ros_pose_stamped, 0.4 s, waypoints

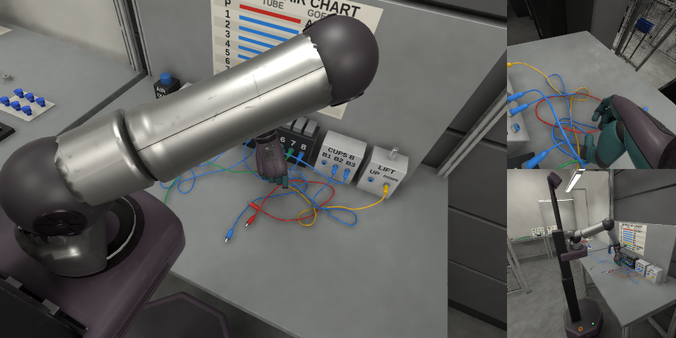R 487 -169 960, 41 -17 -90, -81 -52 -27, 13, tips 17 27 107, 17 67 108, 6 43 74, -10 40 66, -22 39 59. Base. Camera -39 -272 1584, 61 23 -76, 42 -90 7
pose: {position: {x: 0.4872, y: -0.1685, z: 0.9604}, orientation: {x: -0.843, y: 0.488, z: -0.225, w: 0.030}}
gripper: {position: 0.0134}
thumb: {thumb_x: 0.0174, thumb_y: 0.0266, thumb_z: 0.1066}
index: {index_x: 0.0173, index_y: 0.0668, index_z: 0.1078}
middle: {middle_x: 0.0059, middle_y: 0.0432, middle_z: 0.0737}
ring: {ring_x: -0.0102, ring_y: 0.0402, ring_z: 0.0658}
little: {little_x: -0.0216, little_y: 0.0393, little_z: 0.0594}
base: {forward: 0.0000, left: 0.0000, turn_left: 0.000}

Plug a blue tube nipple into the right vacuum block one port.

pose: {position: {x: 0.4494, y: -0.1562, z: 0.9558}, orientation: {x: -0.703, y: 0.679, z: -0.204, w: -0.054}}
thumb: {thumb_x: 0.0173, thumb_y: 0.0264, thumb_z: 0.1068}
index: {index_x: 0.0176, index_y: 0.0668, index_z: 0.1079}
middle: {middle_x: 0.0059, middle_y: 0.0432, middle_z: 0.0738}
ring: {ring_x: -0.0103, ring_y: 0.0403, ring_z: 0.0656}
little: {little_x: -0.0207, little_y: 0.0388, little_z: 0.0598}
base: {forward: 0.0003, left: 0.0001, turn_left: 0.000}
